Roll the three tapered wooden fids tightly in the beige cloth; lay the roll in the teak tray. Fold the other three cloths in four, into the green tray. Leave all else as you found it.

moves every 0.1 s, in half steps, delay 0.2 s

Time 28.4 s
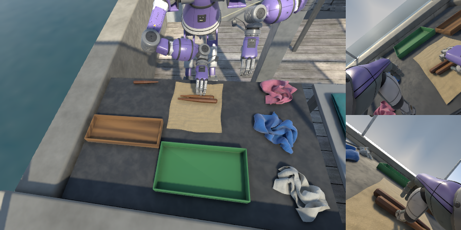C558 R518698409492587450491450414036t515521624i521573625m504573625r487573622e452646455 L566666418500600500514500599080t515501625i521405626m504406625r488405621e638623476

R410472526520498497500e403462545
R406480525516496499500t500499500i500501500r501501500e404462555
R408486526512496499500e407468566
R408488526512496499500e415470574
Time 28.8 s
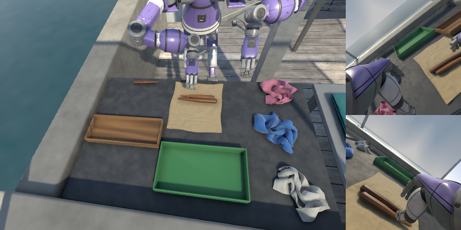C558 R504690415496594466488466407038t515521624i521573625m504574625r487574622e435636461 L566666418500600500514500599080t515501625i521405626m504406625r488405621e638623476

R406490525512498501500e420472581
R404492525512498501500e421476593
R406494525512496499500e429478601
R408496528512496499500e441484604
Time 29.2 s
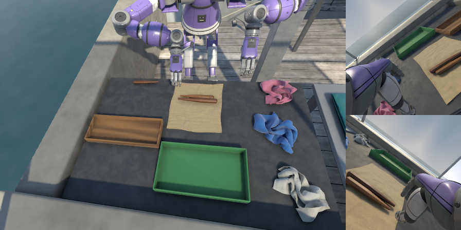C558 R484687421498597474491474404039t515520624i521574625m504574625r488575622e416630476 L566666418500600500514500599080t515501625i521405626m504406625r488405621e638623476

R406498529512496499500e450488609
R408502532512496499500e460488607
R409510534512496501500
R411518534512496501500
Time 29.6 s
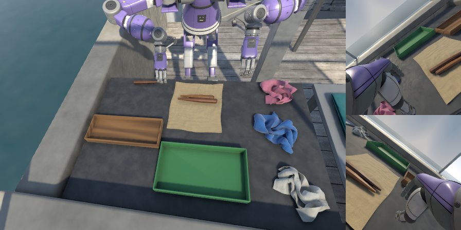C558 R464687427499598483494483402039t515520624i521574625m504574625r488575622e403626499 L566666418500600500514500599080t515501625i521405626m504406625r488405621e638623476

R413526534514498501500
R413530534512498501500
R417536534510496499500
R419540534510496499500
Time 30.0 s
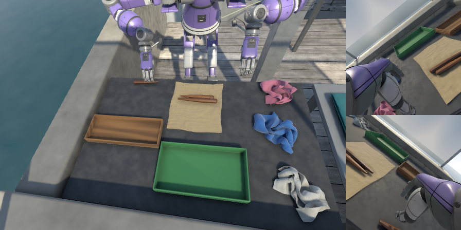C558 R445690435500600492496492400039t515520624i521574625m504574625r488575622e399626520 L566666418500600500514500599080t515501625i521405626m504406625r488405621e638623476

R440530526508496501500
R461520517506498502500
R479510509
R494504504502500500500
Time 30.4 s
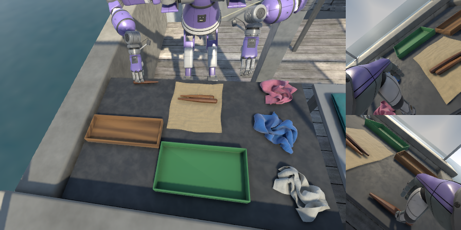C558 R430697442501600498499498400039t515520624i521574625m504574625r488575622e399626532 L566666418500600500514500599080t515501625i521405626m504406625r488405621e638623476

hold
hold
R500516496i500501500r500499500
R500534494500502500500t500501500i500499500m500499500
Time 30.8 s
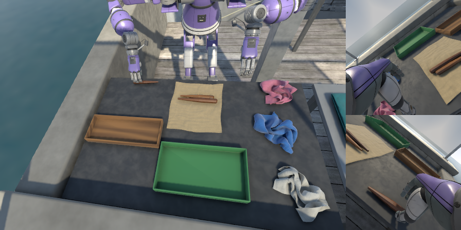C558 R427699444500600500499500400039t515520624i521574625m504574625r488575622e399626533 L566666418500600500514500599080t515501625i521405626m504406625r488405621e638623476

R500542494t501504500i500498500
R500538496500502500500t500500501i500499500
R500522498t500504500i500498500m500499500
Rt500498500i500500501m501500500
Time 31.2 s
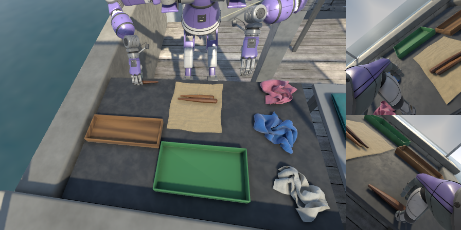C558 R427704443500600500499500400038t515521624i521574625m504574625r488574622e399627530 L566666418500600500514500599080t515501625i521405626m504406625r488405621e638623476

Rt500499500m501500500
R500500500i500501500m500501500
Rt500502500i500496499m500497500r499496500
Rt500505500i500493499m499495500r499494500
Ri500495500m500495500r500494500
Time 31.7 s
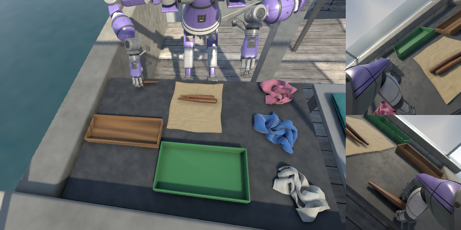C558 R427707442500600500498500400037t515521624i521573626m505573625r488574622e399627528 L566666418500600500514500599080t515501625i521405626m504406625r488405621e638623476

Rt500504500i500496500m500495500r500494500
Rt500504500i500496500m500495500r500494500
Rt500504500i500496500m500495500r500494500
Rt500504500i500496500m500495500r500494500
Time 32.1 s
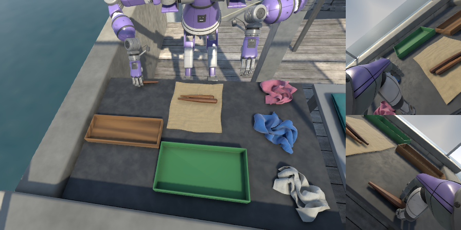C558 R427707442500600500498500400028t515525624i521567625m504569625r487568622e399627528 L566666418500600500514500599080t515501625i521405626m504406625r488405621e638623476

Rt500504500i500496500m500495500r500494500
Rt500504500i500496500m500495500r500494499
Rt500499500i500498500m500495500r500493499
Rt500502500m500499500r500499499
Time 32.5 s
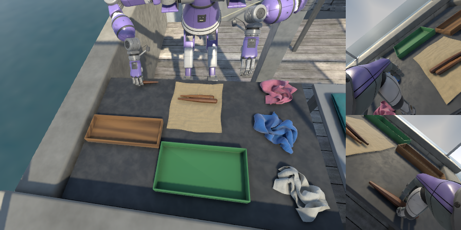C558 R427707442500600500498500400018t515529624i521562625m504562625r487560622e399627528 L566666418500600500514500599080t515501625i521405626m504406625r488405621e638623476

Rt500509498i500497499m500500499r500499500
Rt500516496i500495498m500499499
Rt501517494i500493497m500497498
Rt500515495i500492497r501497499
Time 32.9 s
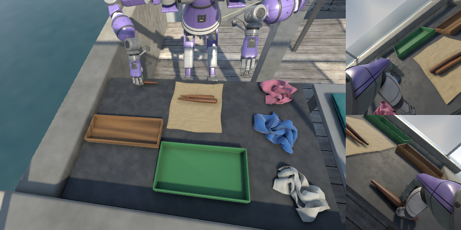C558 R427707442500600500498500400017t516529625i521561625m504560625r487557622e399627528 L566666418500600500514500599080t515501625i521405626m504406625r488405621e638623476

Ri499490497m500495498
Rt500514496
hold
hold
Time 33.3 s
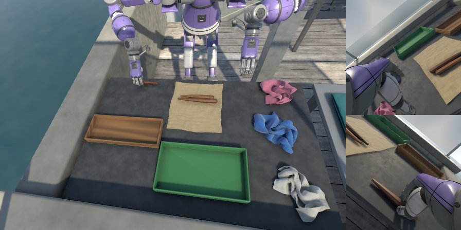C558 R427707442500600500498500400014t516531624i521562625m504560625r487557622e399627528 L566666418500600500514500599080t515501625i521405626m504406625r488405621e638623476

R504478498
R510456495
R523438490
R537434483
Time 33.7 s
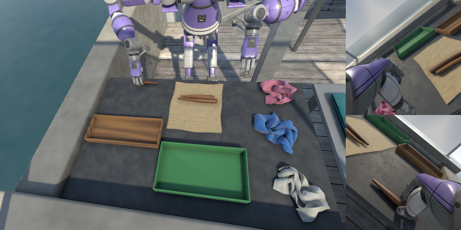C558 R427706442500600500498500400014t516531624i520561625m504559625r488557622e399627529 L566666418500600500514500599080t515501625i521405626m504406625r488405621e638623476

R556452474500498500500
R572472469
R581482466
R583486466e510494413
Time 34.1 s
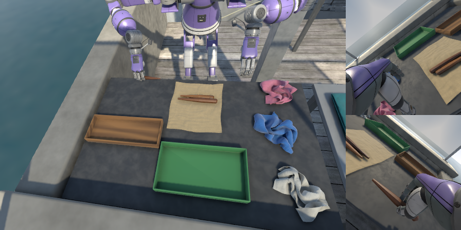C558 R435694439500600500498500400014t516531624i520561625m504559625r488557622e398626526 L566666418500600500514500599080t515501625i521405626m504406625r488405621e638623476

R583490466e516490409
R581490466
R582494468500498500500t499515496r500498499
R582494468
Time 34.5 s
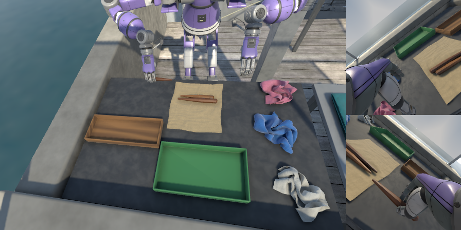C558 R453690431500600500499500400014t516531624i520561625m504559625r488557622e400625508 L566666418500600500514500599080t515501625i521405626m504406625r488405621e638623476

R582496468
R581496466e548494415
R583498464
R583498464
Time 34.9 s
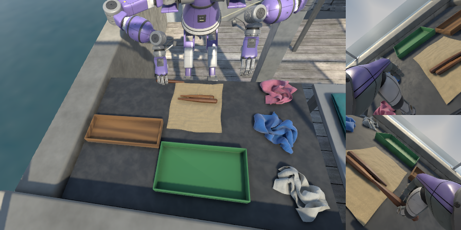C558 R470689424500600500500500400014t515531625i520561625m504559625r487557622e408625489 L566666418500600500514500599080t515501625i521405626m504406625r488405621e638623476

R583500464
R579504461e565502434
R577510461e566502441
R573518461
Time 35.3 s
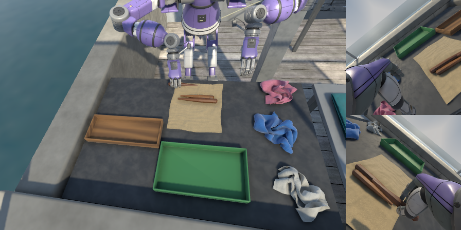C558 R488689416500600500500500400014t515531625i520561625m504559625r487557622e420625472 L566666418500600500514500599080t515501625i521405626m504406625r488405621e638623476

R565536466
R550550475
R527548488
R508538497
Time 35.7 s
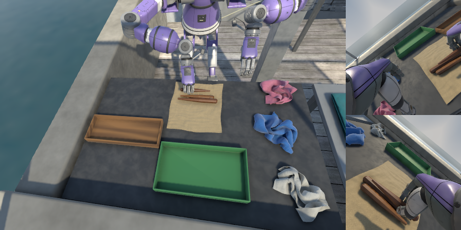C558 R502692408500600500500500400014t515531625i520561625m504559625r487557622e435628460 L566666418500600500514500599080t515501625i521405626m504406625r488405621e638623476

R500520500
hold
hold
R500502500t498512497i500493498m501497499r500499500
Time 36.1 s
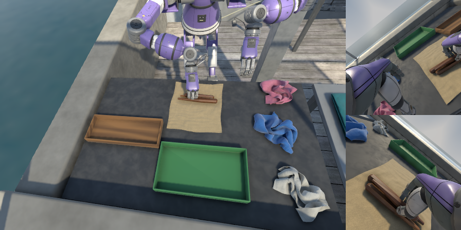C558 R507702406500600500500500400014t515531625i520561625m504559625r487557622e439633458 L566666418500600500514500599080t515501625i521405626m504406625r488405621e638623476

R500504500t499504499i500498500m500499500
Rt500501500i500499500
Rt500501500i500499500m500499500r500499500
hold
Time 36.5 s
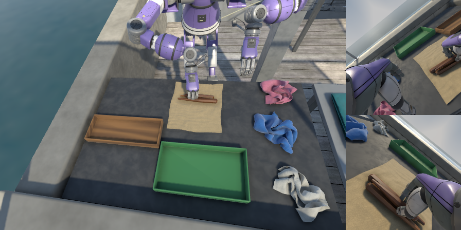C558 R507702406500600500500500400015t515530625i521561625m504560625r487557622e439633458 L566666418500600500514500599080t515501625i521405626m504406625r488405621e638623476

hold
Rm500499499
Rt500502499i500500499m500500499r500500499
hold
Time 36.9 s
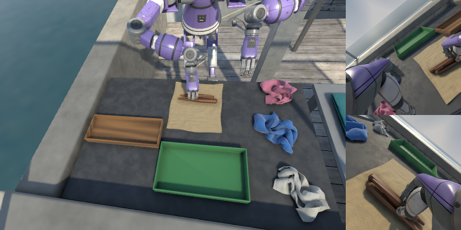C558 R507702406500600500500500400017t515529625i521562626m504560626r487557622e439633458 L566666418500600500514500599080t515501625i521405626m504406625r488405621e638623476

Rt500501499i500501499m499502499r500502500
Ri500501500r500502500
Rt500499499i500503500m500503500r500503500
Rm500501500
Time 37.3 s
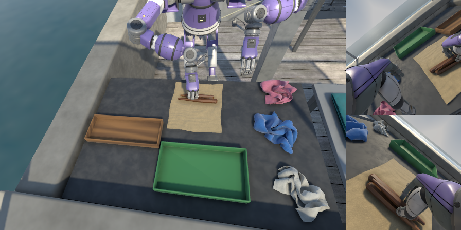C558 R507702406500600500500500400018t515529625i521563625m503561625r487558622e439633458 L566666418500600500514500599080t515501625i521405626m504406625r488405621e638623476

Rt500497500i500502500m500502501r500502500
Rt500498500m500503500r500505500
Rt500498501i500502501m501504501r500508500
hold
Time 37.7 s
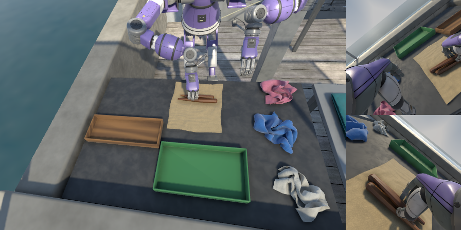C558 R507702406500600500500500400021t515528624i521565625m503563625r487560622e439633458 L566666418500600500514500599080t515501625i521405626m504406625r488405621e638623476

Ri500502500m500503500
hold
Rm500501500
hold
hold
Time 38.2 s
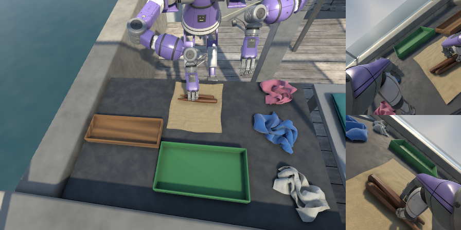C558 R507702406500600500500500400027t515526625i521568625m504568625r487568622e439633458 L566666418500600500514500599080t515501625i521405626m504406625r488405621e638623476

hold
R500490500 L496504500t500501500i500499500r500502500
R500480500e496482500 L492508499t500493500i500503500m500503500r500505500
R498472502e496478500 L488512501t500500499i500501500m500502500r500502500
R496468502e494478502 L486516501t500497499i500503499m500505500r500505500
R496472502 L482518501t500497500i500503500m500505500r500504500
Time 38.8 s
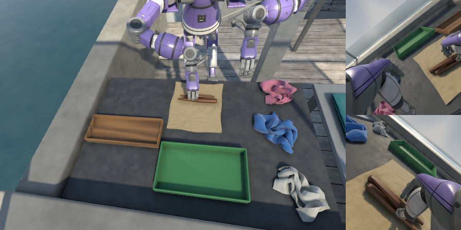C558 R507701406500600500500500400027t515526625i521568625m504568625r487568622e439632458 L566667418500600500514500599081t515501625i521405626m504406625r488406621e638623476

R496478502 L480520501t500494500i500504500m500505500r500505500
R494488506 L480520503t500494500i500506500m500505500r500505500
R491492511 L478520504500502500500i500504500m500505500r500505500
R489496517500502500500 L475522508t500495500i500504500m500505500r500505500
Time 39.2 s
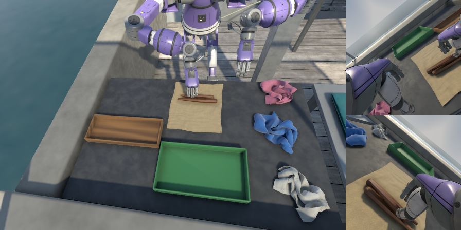C558 R506694406500600500500500400027t515526625i521568625m504568625r487568622e437628458 L562671419500600500514500599070t515495624i521410626m504412625r488412621e635624473

R486498525500504500500i500499500m500499500 L475524510t500495500i500505500m500505500r500505500
R486498531500504500500 L475524512t500495500m500505500r500504500
R485498535500504500500t500501500r500499500 L473526514t500496500i500505500m500505500r500505500
R481498537500506500500 L469528514t500496500i500505500m500504500r500504500
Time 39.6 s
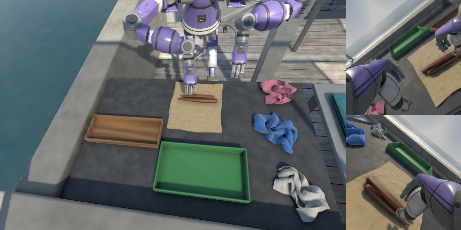C558 R504693410500600500498500400027t515526625i521568625m504568625r487568622e434628460 L557675420500600500515500599058t515489624i521415625m504418625r488418621e633627469

R481500539502506500500e481496513 L469530514t500496500i500505500m500505500r500505500e476508476
R481500541502508500500e483494513 L467536512t500496500i500505500m500504500r500504500e474512474
R483500541500508500500 L465538510t500496500i500505500m500505500r500505500
R483504537500506500500 L463544507t500496500i500505500m500504500r500504500
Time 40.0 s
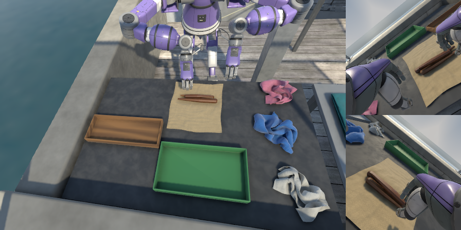C558 R500693418500600500494500400025t515527625i521567625m504567625r487568622e430628463 L550681423500600500515500599047t515485624i521422625m504424625r488423621e628629465

R485516537500506500500 L460554505t500496500i500505500m500505500r500505500
R485538535500508500500 L458566503t500496500i500505500m500504500r500504500
R488556531502508500500 L456574501t500496500i500505500m500504500r500504500
R490552523502506502500e502528502 L464562501500502500500t500496500i500504500e463536483
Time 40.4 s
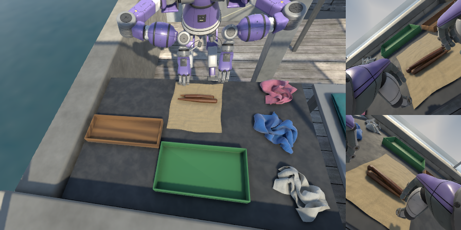C558 R497694426500600499489500401025t515527625i521567625m504567625r487567622e427629466 L542691425500600500515500599037t515480624i521428625m504429625r488429621e621635459

R495538516500504502500e504516500 L476542502t500496500e475520488
R499518508500502500500 L490520501t500496499i500503499m500501499
Lt501488497i500508498m500504499
Lt500499500i500501500m499500500
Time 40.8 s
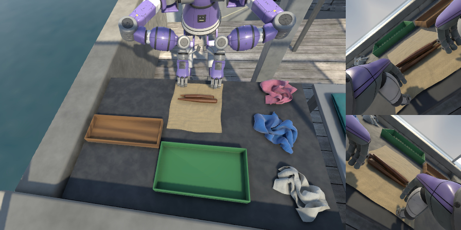C558 R495704431500600500485500401025t515527625i521567625m504567625r487567622e427635467 L535704425500600500516500599028t515476624i521433625m504433625r488433621e614643456

Lt500494499i500503500m500502500
R500502500 L500500500t499505502i500495501m500498501
R498508496496500500500 L500508496496500500500
R499516492492500501500 L498516494492500501500
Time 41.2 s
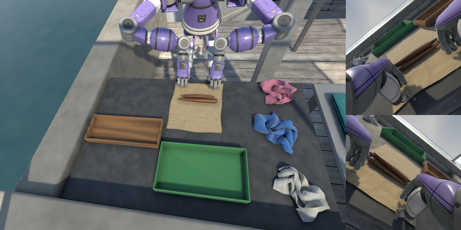C558 R495705432500600500484500401025t515527625i521567625m504567625r487567622e427635467 L535705425500600500516500599019t516470623i521436625m504435625r488433621e613643456

R499514492 L498514496i500499500
hold
R500500500
hold
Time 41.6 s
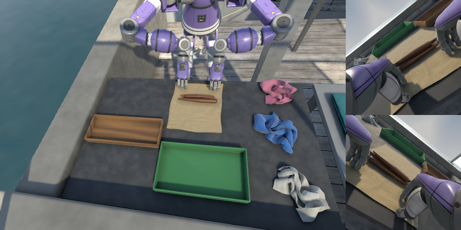C558 R495707431499600497484497401025t515527625i521567625m504567625r487567622e427637467 L534707424499600497516503599025t515473625i521433625m504434625r488433621e613645456

hold
R500502500 L500502500
R500504500 L500504500
R500506500 L500506500
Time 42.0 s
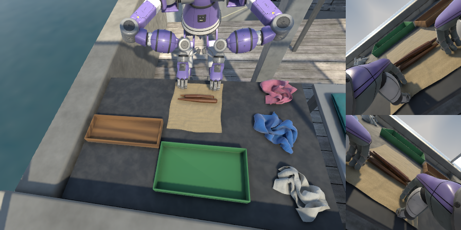C558 R495707431499600497484497401025t515527625i521567625m504567625r487567622e427637467 L534707424499600497516503599025t515473625i521433625m504434625r488433621e613645456

R500506500 L500506500
R500506500 L500506500
Rt500501500i500498500m500499500r500499500 L500508500t500499500i500501500m500501500r499501500
Rt500505499i500499500r500495500
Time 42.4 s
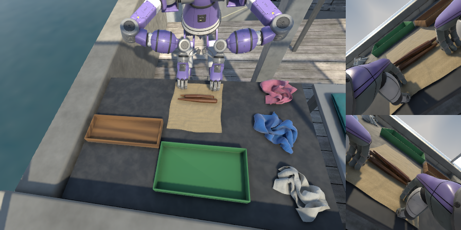C558 R495708431499600496484496401025t515527625i521567625m504567625r487567622e427638467 L534708424499600497516503599025t515473625i521433625m504434625r488433621e613646456

Rt500502500m500498500r500498500 L500506498t501497500i500502500m500502500r500502500
Rt501505499i500499500r500495500 Lt501496499i500501500r500506500
Rt501511497i500494499m500497499 Lt501489497i500504499m500503499
Rt502519494i500489497m500495498 L502504500t502481494i500509497m500505498
Rt503525490i500486495m500492497r500498500 Lt500501501i500501500m500501500r500499500
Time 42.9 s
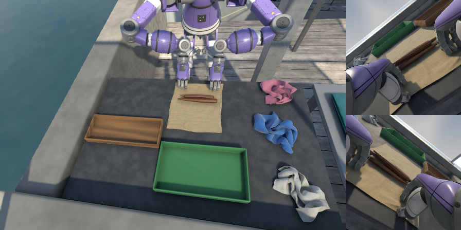C558 R495708431499600497484497401021t515529624i521566625m504565625r487564622e427638467 L534708424499600497516503599022t515472624i521435625m504435625r487435622e613646456

Rt500494502i500502501m500501501r501500500 L500502500t500501501i500500501m500501500r500502500
R500502500t500497502i500500501m500500501r500497500 L500504500t501495498i500504499m500503499r500503500
R500504500t501504499i500494499m500498500 L500506500t502484494i500511497m500506498r500504500
R500506500t500506498i500495499m500497499r500497500 L500506500t501489496i500508498m500505499r500503500
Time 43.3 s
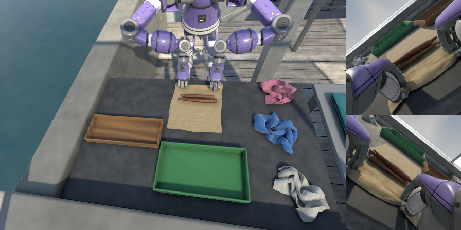C558 R495709430499600497484497401000t516545619i521558623m504559623r487561622e427638467 L534708424499600497516503599008t516462622i521439624m504438624r487438621e613646456

Rt500502500i500498500m500498500r500497500 Lt500498500i500502500m500502500
Rt499497502i500501501m500501501 L500506500t500501501i500501500m500500501r500502500
R500506500t499496502i500502501r500498500 Lt500503502i500500501m500499501r500502500
Rt499496502 Lt500504502i500499501
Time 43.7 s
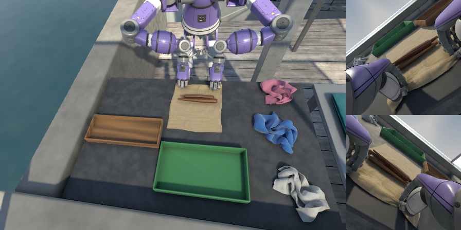C558 R495709430499600496484496401000t516543621i521556624m504558624r487558622e427638467 L534709424499600496516504599000t516457621i521443624m504443623r487443622e613646457

Rt499495502i500503501r500501500 Lt499505502i500498501m500498501r500499500
Rt499493502m500501501r500503500 L500506502t499506502i500497501m500498501r500497500
R500506502t499492502i500503501r500504500 Lt499507502i500496501m500497501r500496500
Rt500493502i500502501m500500501r500502500 Lt499506502i500498501m500499501r500498500
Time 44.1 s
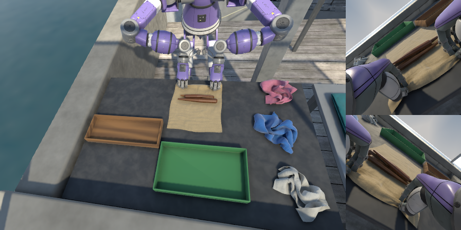C558 R495709430499600496484496401000t516542622i521556624m504559624r487556622e427638467 L534708424499600496516504599001t516459622i521444624m504443624r487444622e613646457

R498506502t500499500i500501500r500497500 Lt500500501i500500501r500503500
Rt501505499i500498499m500499499 L500506500t501494498i500504499m500502499
Rt501509497i500495498m500498499 Lt501488496i500507498m500504499r500504500
Rt501511496i500494498m500498499 Lt501488495i500507497r500503500
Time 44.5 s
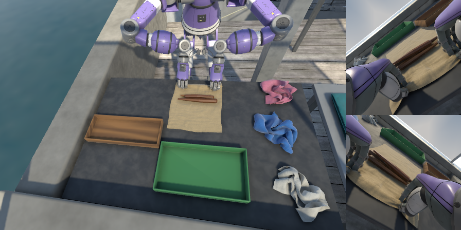C558 R495708430499600496484496401004t515540623i521558625m504559625r487559622e427638467 L534708424499600496516504599003t515460623i521443625m504442625r487441622e613646456

R500504500t502516493i500490497m500496499 L502504502t501487495i500508497m500504499
Rt502518492i499489496m500495498 Lt502485493i499510496
R500506500i499488495 L500506502t502481491i499513495m500504498
Rt502515493i499488495m500496498r500499500 Lm500504498
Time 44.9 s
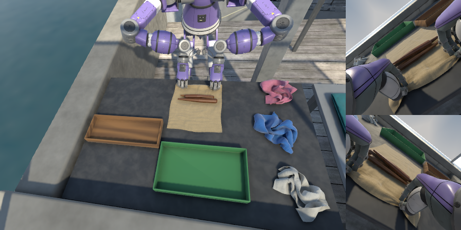C558 R495709430499600496484496401000t516545621i521556624m504557624r487555622e427638467 L534708424499600496516504599000t516457622i521444624m504445624r487446622e613646457

Rr500498500 Lt503482492r500501500
hold
Ri499487495m501496498 Lt503481491i499514494m500504498
Rt504514493 Li499515494
L500506500m501505498
hold
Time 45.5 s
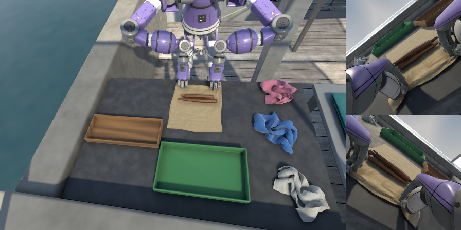C558 R495709430499600496484496401000t514550620i521555624m504555623r487554622e427638467 L534708424499600496516504599000t515455621i521443625m504446623r487447622e613646457

R500506502m500495499 Lr500501500
hold
Rm500495498r500499500
Rt504515493m500495498
hold
Ri499486495
Rm501494497r500499500
Rt504515492
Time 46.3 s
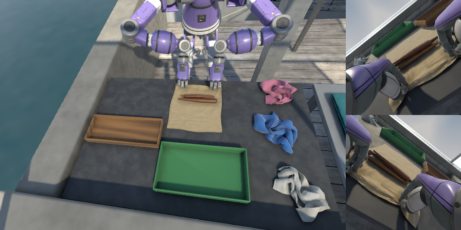C558 R495708430499600496484496401000t514550620i521555625m504555624r487553622e427638467 L534708424499600496516504599000t515455622i521443625m505446623r487448622e613646457

R498504500r500499500 L500504500
R498494498t504516492i498486494 L500496498502500498500
R498482496504500498500 L498484494504500498500
R497470490508500499500 L497468486506500498500t503481491
R497462482510500499500 L497460480510500497500
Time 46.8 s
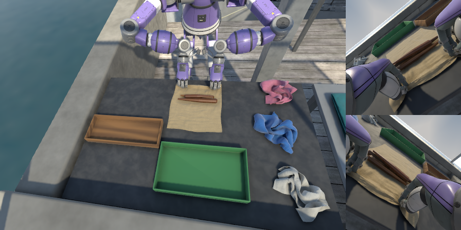C558 R495707430499600497484497401000t514550620i521555625m505555624r487552622e427638467 L534708424500600497516503599000t515455622i521443625m505446623r487448622e613646456

R496462476516500499500 L498462476516500497500
R496464472520500497500 L496466472520498497500
R494472470522500496500 L496472470522500496500
R494480470522500496500e507472492 L496478470522500496500t503480490
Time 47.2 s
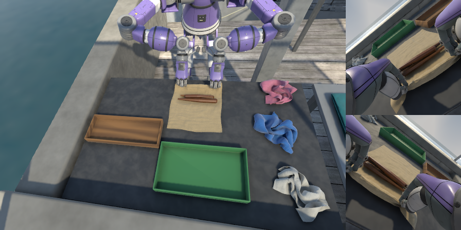C558 R494700426501600507484507401000t514550620i520555625m505555624r487552622e426633467 L534700420501600507516493599000t515455622i521443625m505446624r487448622e612641454

R494482468522500498500 L496482468522500498500
R496486468522500498500 L496486468522500498500e471480482
R496490468522500496500 L496490468522500496500e469482482
R494492468522500496500 L494492470522500496500e467488484
